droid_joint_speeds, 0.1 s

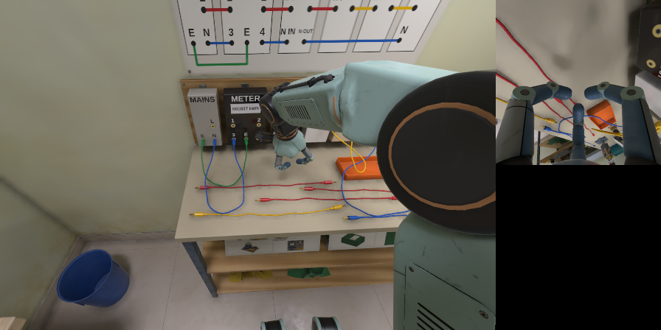R joints -13 15 92 -28 57 85, 531 32 75, 19 -31 -93, 50 -79 36, 22, tips 0 -19 133, 16 9 133, -17 10 132. Torso joints 106. Base. Camera 75 205 535, 70 -4 -72, -6 -100 0

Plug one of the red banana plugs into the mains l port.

[0.23, -0.04, 0.13, 0.00, 0.02, 0.54, 0.84, 0.000, 0.000, 0.000, 0.000, 0.000, 0.000, 0.000, 0.000, 0.000, 0.000, 0.000, 0.000, 0.00]
